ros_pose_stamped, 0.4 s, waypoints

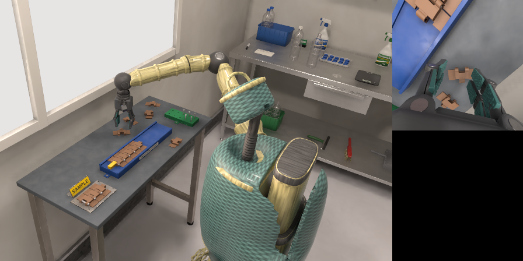R 754 -129 85, 0 0 -100, 91 41 0, 56. Base. Camera -268 1087 1100, 38 -75 -55, -86 -50 9
pose: {position: {x: 0.7536, y: -0.1290, z: 0.0847}, orientation: {x: 0.541, y: 0.841, z: 0.002, w: 0.000}}
gripper: {position: 0.0564}
base: {forward: 0.0000, left: 0.0000, turn_left: 0.000}

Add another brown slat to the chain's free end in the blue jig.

pose: {position: {x: 0.7878, y: -0.1428, z: 0.0537}, orientation: {x: 0.391, y: 0.920, z: 0.003, w: 0.000}}
